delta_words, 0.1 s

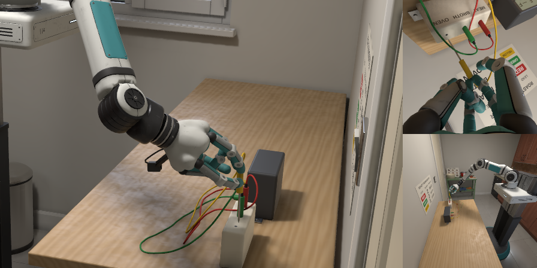R 89 455 1195, 82 51 26, 49 -86 15, 19, tips 0 29 100, 33 -11 147, 8 9 149, -9 9 148, -33 -11 147. Camera 658, 2 31 95, 100 -6 0

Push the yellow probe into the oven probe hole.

R right 1 down 1 away 1 tipleft 1 close 15t500500500i500501500m492499497r508498497l500500500
